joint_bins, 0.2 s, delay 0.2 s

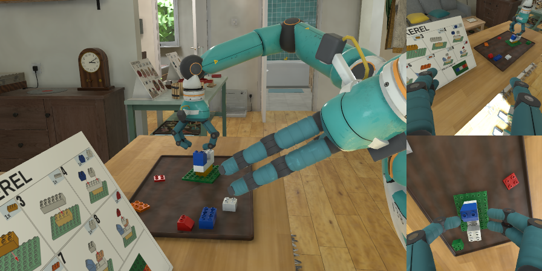R joints 57 113 -47 96 -70 73 -138, 412 -547 97, -1 0 -100, 80 -60 0, 42, tips 0 -30 129, 12 28 130, -12 28 130. L joints 68 58 -2 139 -95 83 -70, 426 87 281, 42 -70 -58, -86 -51 -2, 126, tips 0 75 145, 12 -74 147, -12 -74 147. Torso joints 396. Base. Camera 590 458 423, -19 -94 -27, -98 20 -3

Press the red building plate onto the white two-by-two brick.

144 113 122 113 118 140 156 84 128 128 128 128 129 129 128 128 128 128 128 128 128 128 128 128 255 128 128 128 128 128 128 128 128 128 128 128 128 128
